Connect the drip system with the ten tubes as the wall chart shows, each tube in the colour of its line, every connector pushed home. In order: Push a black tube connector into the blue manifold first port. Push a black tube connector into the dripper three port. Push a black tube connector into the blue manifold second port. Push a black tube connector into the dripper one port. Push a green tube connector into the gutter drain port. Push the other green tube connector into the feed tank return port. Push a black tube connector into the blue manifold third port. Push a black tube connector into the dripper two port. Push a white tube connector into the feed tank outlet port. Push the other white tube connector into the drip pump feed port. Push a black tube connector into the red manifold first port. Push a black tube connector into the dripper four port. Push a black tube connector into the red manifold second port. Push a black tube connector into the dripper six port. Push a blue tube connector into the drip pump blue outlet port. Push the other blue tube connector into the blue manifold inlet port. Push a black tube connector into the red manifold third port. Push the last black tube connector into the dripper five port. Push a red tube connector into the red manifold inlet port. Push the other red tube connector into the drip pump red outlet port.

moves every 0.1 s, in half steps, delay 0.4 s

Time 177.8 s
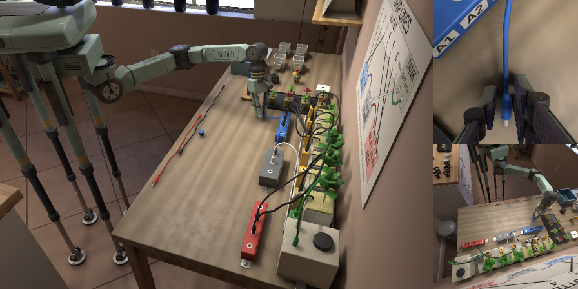C539 R544675517513596475411500454018e457636571

hold
hold
hold
R498478496
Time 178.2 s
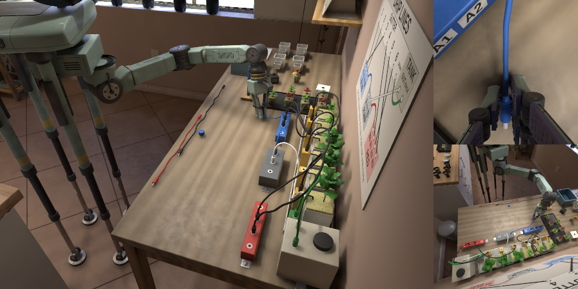C539 R544675517513596475411500453011e457636571

R498452487498496499500
R496436467491480495500
R494436450485464489500
R494448439475452479500
R494462434469444470500e462514545
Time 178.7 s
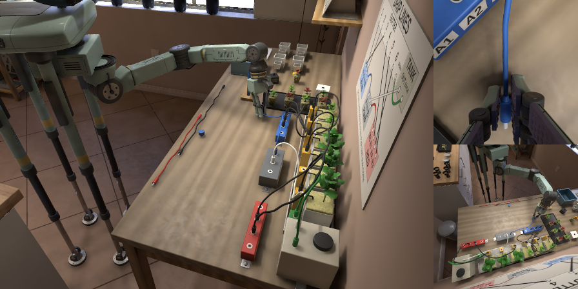C539 R544672517513596475412500453010e457635571

R495474432465440464500e464520542
R497478429468440459500e474514529
R497484429475442455500e494502506
R498488427480440454500e521502480
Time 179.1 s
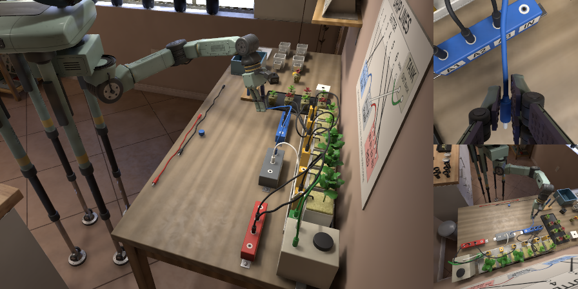C539 R543660506532589469429501430010e454631574

R502492432485440450500e549510447
R507494440491438448500
R511496449498438448500
R513498457502438448500e577474362
